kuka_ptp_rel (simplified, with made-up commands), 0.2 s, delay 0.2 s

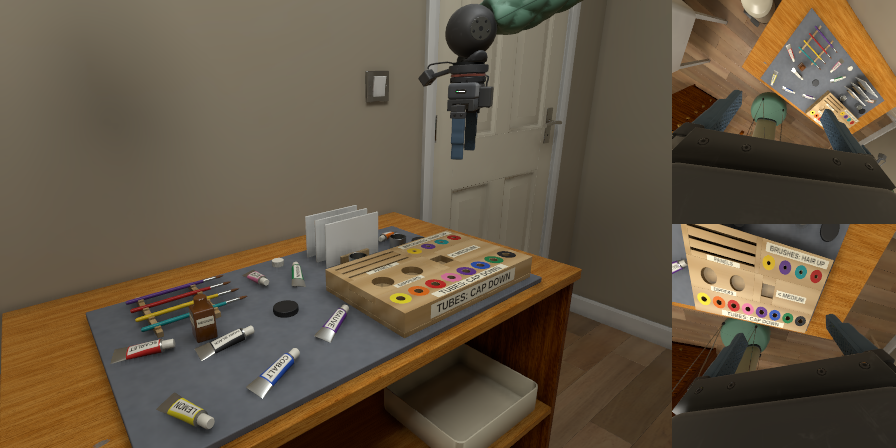R joints 13 100 -36 127 83 -66 35, 489 -556 277, 0 0 -100, 0 -100 0, 110. L joints 106 20 -90 82 -76 97 -117, 841 -37 624, 0 0 -100, 0 -100 0, 110. Torso joints 874. Camera 327 302 403, 44 -84 -31, -89 -45 -3

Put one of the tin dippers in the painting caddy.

R: PTP_REL {A1 -0.68, A2 -4.58, A3 1.45, A4 -4.21, A5 -1.90, A6 -2.54, A7 -13.84}
R: GRIP(52.6)
L: PTP_REL {A1 -0.03, A2 -0.05, A3 -0.02, A4 -0.13, A5 -0.02, A6 0.01, A7 -0.09}
